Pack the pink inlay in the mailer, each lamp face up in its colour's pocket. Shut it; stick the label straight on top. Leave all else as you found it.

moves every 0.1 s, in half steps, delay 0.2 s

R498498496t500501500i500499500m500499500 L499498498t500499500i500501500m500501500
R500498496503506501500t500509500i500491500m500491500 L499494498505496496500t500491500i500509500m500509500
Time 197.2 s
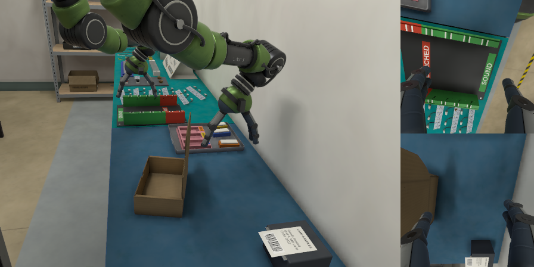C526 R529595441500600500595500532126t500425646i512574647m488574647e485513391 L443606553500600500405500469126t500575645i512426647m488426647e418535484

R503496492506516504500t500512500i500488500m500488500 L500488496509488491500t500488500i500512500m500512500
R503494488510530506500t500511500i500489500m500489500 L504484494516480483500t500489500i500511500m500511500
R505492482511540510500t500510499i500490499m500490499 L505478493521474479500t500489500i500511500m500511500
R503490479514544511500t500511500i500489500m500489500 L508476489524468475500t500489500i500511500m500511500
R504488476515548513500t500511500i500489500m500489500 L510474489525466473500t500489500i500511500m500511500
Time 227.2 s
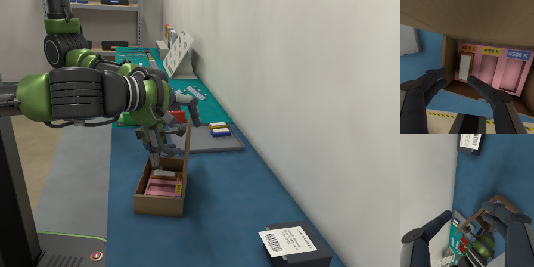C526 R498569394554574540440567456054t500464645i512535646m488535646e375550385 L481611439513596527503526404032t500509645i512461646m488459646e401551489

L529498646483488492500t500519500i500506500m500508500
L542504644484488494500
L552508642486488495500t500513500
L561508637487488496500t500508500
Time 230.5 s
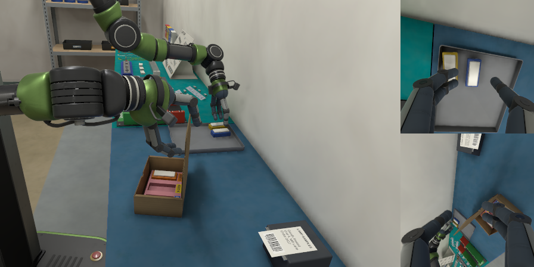C526 R498569394554574540440567456054t500464645i512535646m488535646e375550385 L529616527514599495531491405060t500555646i512477648m488478648e440540510

Li500505499m500505499
Li500505499m500505499
Li500504500m500505500
Li500504500m500505500
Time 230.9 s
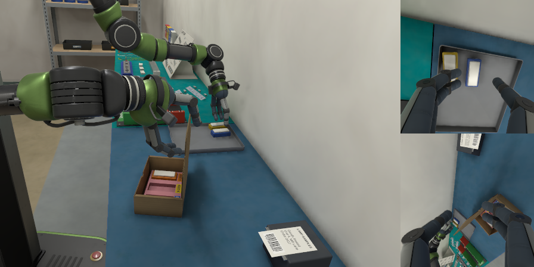C526 R498569394554574540440567456054t500464645i512535646m488535646e375550385 L529616527514599495531491405056t500556646i512483647m488483647e440540510

Li500504499m500505499
L499504499i500505499m500506499
L497512497499500501500i500505499m500506498
L497520497i500505500
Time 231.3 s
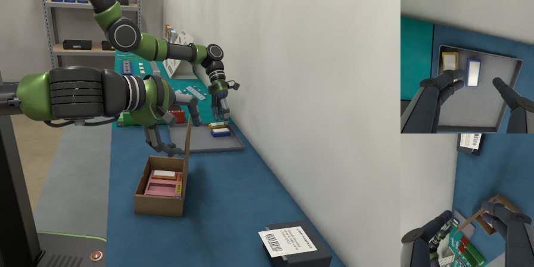C526 R498569394554574540440567456054t500464645i512535646m488535646e375550385 L529616527514599495531491405052t500556646i512486647m488488647e440540510

L497522497i500505499m500503499
L497528500
L497532500
L497532500
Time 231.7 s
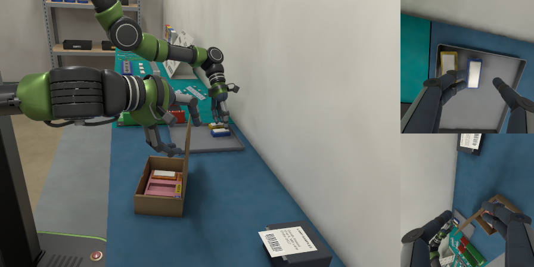C526 R498569394554574540440567456054t500464645i512535646m488535646e375550385 L528619527513599495531491406046t500556646i512493646m488493646e441539511

L499530499
L501520490
L503512479
L507504469
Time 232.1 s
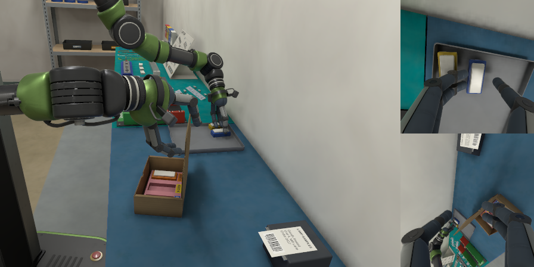C526 R498569394554574540440567456054t500464645i512535646m488535646e375550385 L528624527513599495531491406046t500556646i512493646m488494645e443538512

L510500463
L507498471
L504498484
L491506495
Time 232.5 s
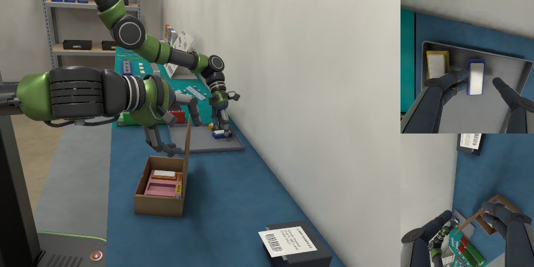C526 R498569394554574540440567456054t500464645i512535646m488535646e375550385 L530625522513599495531491405046t500556646i512493646m488494645e444538510

L479516500
L474518498
L482512499
hold
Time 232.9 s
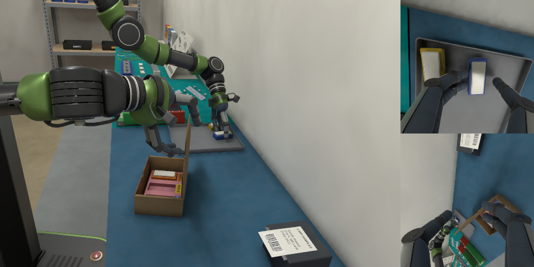C526 R499569394554574540440567456054t500464645i512535646m488535646e375550385 L528627521513599495531491406046t500556646i512493646m488494645e442539509

hold
hold
hold
hold
hold
